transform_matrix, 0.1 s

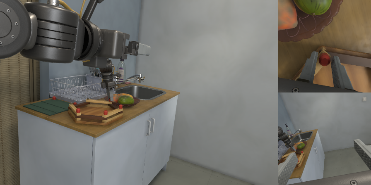R 589 -252 1287, 52 85 -9, 85 -52 0, 110. L 576 593 929, 19 8 -98, 37 -93 0, 28. Base. Camera 568 -764 1311, 13 96 -24, 99 -11 9
right matrix: 0.048 0.852 0.522 0.589 0.071 -0.524 0.849 -0.252 0.996 -0.004 -0.085 1.287; gripper: 0.110
left matrix: 0.907 0.375 0.193 0.576 0.367 -0.927 0.075 0.593 0.207 0.003 -0.978 0.929; gripper: 0.028
base: 0.000 0.000 0.000

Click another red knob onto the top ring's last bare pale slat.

left gripper: 0.030
